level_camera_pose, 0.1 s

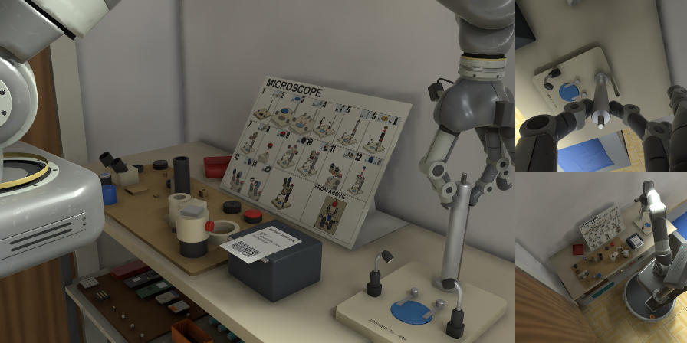R 311 291 727, 0 100 1, 96 0 27, 17, tips 0 -22 175, 30 101 174, 0 19 177, -30 103 173. Base. Camera 473, 0 34 94, 100 -1 0
R578573432500600501596500527017t500500500i500500500m500500500r500500500 B500500500

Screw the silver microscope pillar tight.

R578573432500600500598500482003t500529486i500498501m500459477r500499501
